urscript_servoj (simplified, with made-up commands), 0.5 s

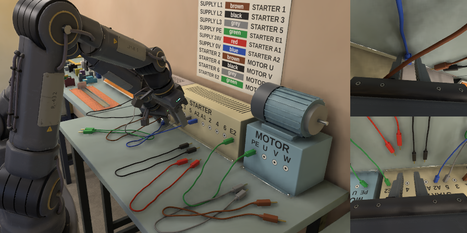R joints -49 22 -32 101 -23 42 30, 516 -109 139, 46 1 -89, -1 100 0, 21. L joints -46 55 -46 91 -28 24 72, 619 160 18, 54 33 -77, -53 85 0, 25. Torso joints 434. Base. Camera 6 -831 526, 52 76 -39, 83 -56 0
right: servoj([-0.8475, 0.3926, -0.5498, 1.7566, -0.3990, 0.7252, 0.5259])
right: rq_move(206)
left: servoj([-0.8029, 0.9597, -0.8084, 1.5941, -0.4972, 0.4251, 1.2583])
left: rq_move(196)
set_torso([0.434])
set_base([0.000, 0.000, 0.0000])

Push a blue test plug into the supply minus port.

left: servoj([-0.8184, 0.9427, -0.8106, 1.6069, -0.5008, 0.4310, 1.2529])
left: rq_move(254)
set_base([0.000, 0.000, 0.0002])
